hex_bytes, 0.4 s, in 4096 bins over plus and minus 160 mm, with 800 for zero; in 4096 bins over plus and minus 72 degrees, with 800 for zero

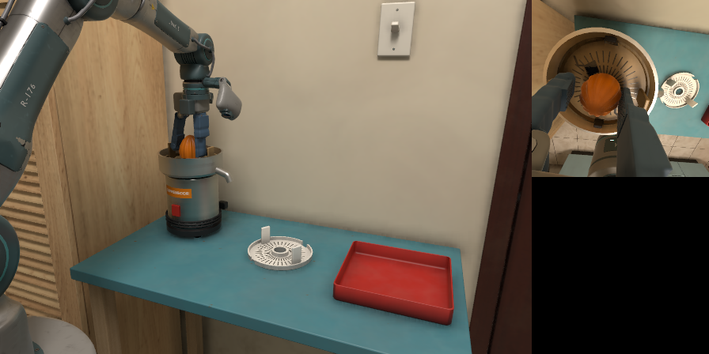R -169 223 984, 0 100 0, 84 0 -54, 67. Camera 439, 0 28 96, 100 0 0

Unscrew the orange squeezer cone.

7127C67FE8097FCBCA416
